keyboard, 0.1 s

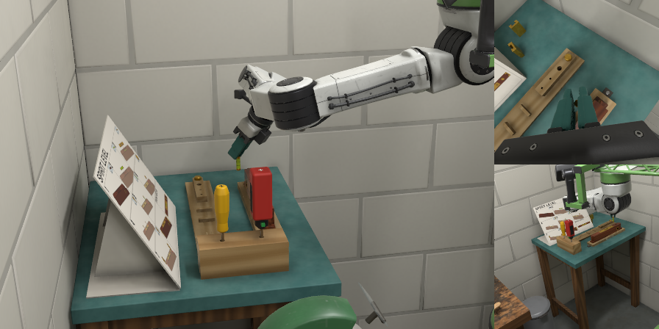R -45 623 1757, -49 81 32, 54 0 84, 11. Base. Camera 1549, -1 35 94, 100 3 0

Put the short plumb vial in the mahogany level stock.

> d9 f1 s2 x3
